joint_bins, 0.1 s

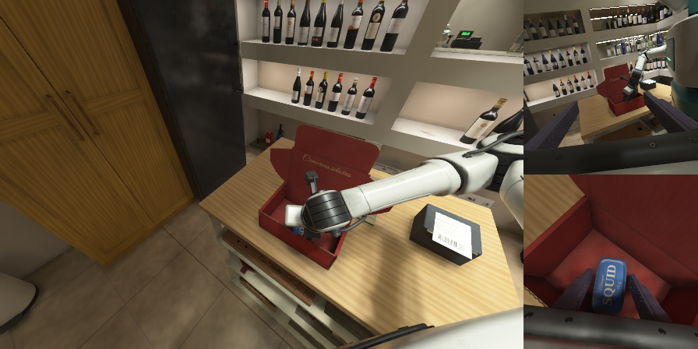R joints 86 49 -110 133 -134 85 111, 418 -217 23, 45 -16 -88, -34 -94 0, 72. L joints -30 40 64 123 -37 87 -56, 276 300 306, 38 -92 -7, -93 -38 -5, 128. Torso joints 387. Base. Head -14 42. Camera 151 -20 503, 72 -18 -67, -24 -97 0

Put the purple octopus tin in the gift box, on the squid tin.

132 129 132 131 134 130 126 144 128 128 128 128 128 128 128 255 128 128 128 128 128 128
